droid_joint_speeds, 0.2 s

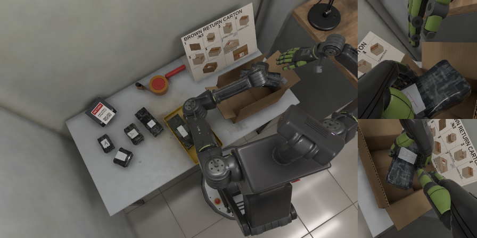R joints 56 72 -33 121 93 -96 1, 365 -307 329, -20 -20 -96, 69 66 -28, 30, tips 55 104 74, 27 143 97, 4 153 102, -17 145 97, -40 123 85. L joints 66 1 -70 101 42 -85 57, 412 -163 252, -8 -11 -99, -84 54 1, 68, tips 15 -2 125, 21 -86 125, 4 -85 125, -13 -84 122, -27 -83 110. Torso joints 456. Base. Camera -25 319 1482, 29 -3 -96, -31 -95 -6

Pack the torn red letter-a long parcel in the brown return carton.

[0.01, 0.00, 0.00, 0.00, 0.01, -0.01, 0.00, 0.69, 0.000, 0.000, 0.000, 0.000, 0.000, 0.000, 0.000, 0.000, 0.000, 0.000, 0.000, 0.000, 0.000, 0.000, 0.000, -0.08, 0.22, -0.05, -0.14, 0.50, 0.67, -1.05, 0.44, 0.007, -0.001, 0.000, -0.004, 0.005, -0.001, 0.000, 0.000, 0.000, 0.000, 0.000, 0.000, 0.000, 0.000, 0.000, -0.003, 0.000, 0.000, 0.00]
